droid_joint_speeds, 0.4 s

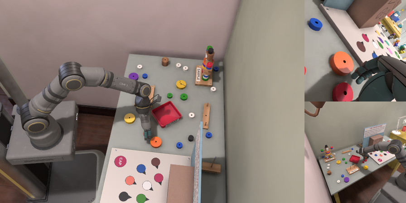R joints -16 41 -5 90 -37 64 123, 515 -6 789, 0 -1 -100, 0 -100 1, 46, tips 13 10 105, 18 68 105, 4 69 105. Torso joints 454. Base. Camera 497 -635 1961, 4 56 -83, 100 -8 -1

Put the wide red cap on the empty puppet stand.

[-0.01, 0.06, -0.01, 0.00, -0.01, -0.04, 0.04, 0.61, 0.000, 0.010, 0.000, 0.000, -0.014, 0.000, 0.000, -0.014, 0.000, 0.000, 0.000, 0.000, 0.000]
